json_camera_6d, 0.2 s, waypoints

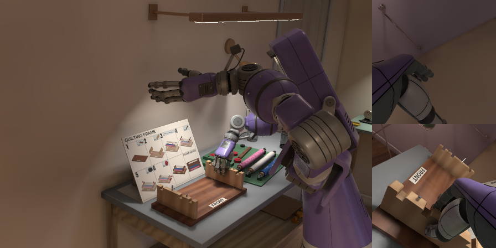R 167 209 1764, -6 96 29, -60 19 -77, 12, tips 15 32 125, 21 59 126, 5 60 126, -12 59 121. L -50 -122 1088, -76 -22 61, 64 -46 62, 96, tips 15 12 123, 21 -106 124, 4 -106 125, -13 -107 122. Base. Camera 805, 4 -95 -30
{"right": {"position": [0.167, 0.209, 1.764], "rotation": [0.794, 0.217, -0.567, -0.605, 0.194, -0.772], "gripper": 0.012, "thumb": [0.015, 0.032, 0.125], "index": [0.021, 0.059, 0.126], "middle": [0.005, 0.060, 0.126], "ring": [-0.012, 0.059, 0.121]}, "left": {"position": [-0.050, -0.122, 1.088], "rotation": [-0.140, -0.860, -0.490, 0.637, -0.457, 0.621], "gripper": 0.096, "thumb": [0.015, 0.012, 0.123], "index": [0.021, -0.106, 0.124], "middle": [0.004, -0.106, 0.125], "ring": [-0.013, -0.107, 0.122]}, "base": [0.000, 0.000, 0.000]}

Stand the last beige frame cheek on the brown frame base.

{"right": {"position": [0.167, 0.210, 1.764], "rotation": [0.797, 0.211, -0.566, -0.602, 0.199, -0.774], "gripper": 0.015, "thumb": [0.015, 0.031, 0.125], "index": [0.021, 0.061, 0.126], "middle": [0.005, 0.061, 0.126], "ring": [-0.013, 0.061, 0.121]}, "left": {"position": [-0.049, -0.122, 1.087], "rotation": [-0.141, -0.860, -0.490, 0.637, -0.457, 0.620], "gripper": 0.096, "thumb": [0.015, 0.012, 0.123], "index": [0.021, -0.106, 0.124], "middle": [0.004, -0.106, 0.125], "ring": [-0.013, -0.107, 0.122]}, "base": [0.000, 0.000, 0.000]}
